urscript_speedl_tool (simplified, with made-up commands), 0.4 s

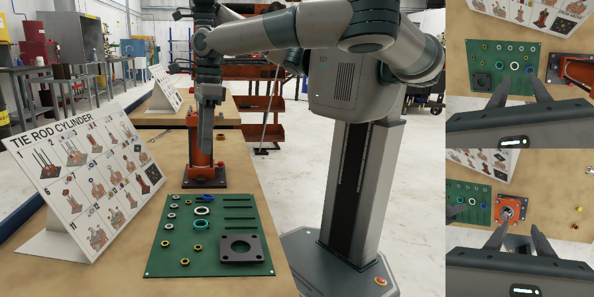R -60 105 993, 0 100 0, -3 0 100, 60. L -47 249 730, -7 100 -6, -23 4 97, 52. Base. Camera 430, 0 33 94, 100 -1 0

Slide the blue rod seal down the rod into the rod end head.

right: speedl(in_tool([-0.032, 0.199, 0.106, 0.01, 0.00, 0.00]), a=5)
right: rq_move(135)
left: speedl(in_tool([-0.052, 0.074, 0.183, 0.06, 0.09, 0.16]), a=5)
left: rq_move(152)
set_base([0.000, 0.000, 0.000])
